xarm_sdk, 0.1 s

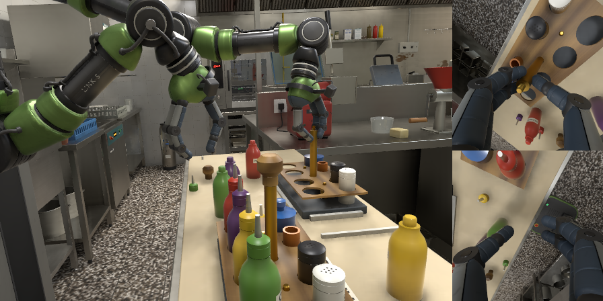R 418 -220 1107, 0 0 -100, -88 -48 0, 38, tips 0 -28 145, 12 27 147, -12 26 146. L 714 -38 1079, 27 13 -95, -83 -47 -30, 7, tips 0 14 144, 12 -10 146, -12 -12 146. Base. Camera 415 -814 1238, 9 97 -23, 99 -11 -5
right.set_servo_cartesian([418.1, -219.7, 1106.5, -179.9, 0.0, -61.3])
right.set_gripper_position(254)
right.move_thumb(0.0, -28.0, 145.4)
right.move_index(11.5, 26.9, 146.7)
right.move_middle(-11.5, 26.5, 146.4)
left.set_servo_cartesian([713.9, -38.3, 1079.2, -162.7, -1.0, -60.8])
left.set_gripper_position(50)
left.move_thumb(0.0, 13.7, 144.4)
left.move_index(11.5, -10.1, 145.8)
left.move_middle(-11.5, -11.6, 145.7)
base.move(0.0, 0.0, 0.0)

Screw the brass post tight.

right.set_servo_cartesian([418.6, -219.5, 1106.4, -180.0, 0.0, -61.3])
right.move_thumb(0.0, -28.0, 145.5)
right.move_index(11.5, 26.7, 146.8)
right.move_middle(-11.5, 26.8, 147.2)
left.set_servo_cartesian([713.2, -35.7, 1080.2, -163.2, 0.1, -101.8])
left.set_gripper_position(0)
left.move_thumb(0.0, -0.3, 138.4)
left.move_index(11.5, -1.1, 141.7)
left.move_middle(-11.5, -3.0, 142.5)
base.move(0.2, 0.0, 0.0)
